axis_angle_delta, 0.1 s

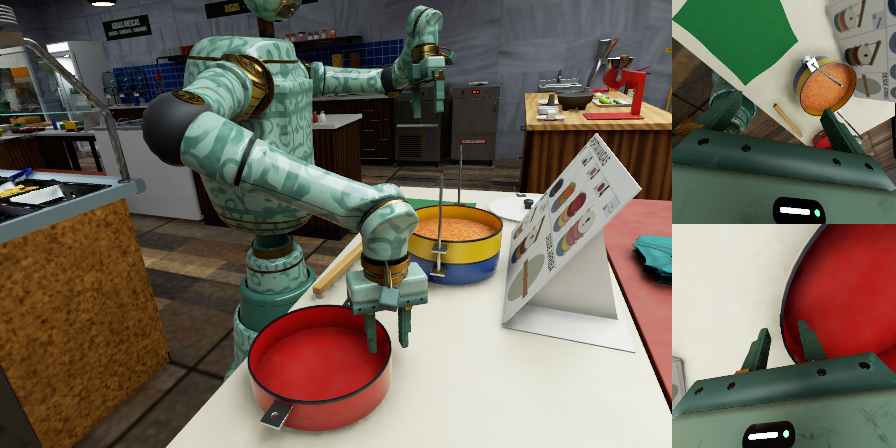R 365 -527 43, 0 0 -100, -95 -31 0, 40. L 457 43 321, 4 -21 -98, 41 -89 21, 110. Base. Camera 389 -1020 446, -17 91 -38, 99 15 -7

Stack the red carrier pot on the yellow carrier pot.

right position: 0.0 0.0 0.0; gripper: 0.0
left position: 0.0 0.0 0.0
base: 0.0 0.0 0.0
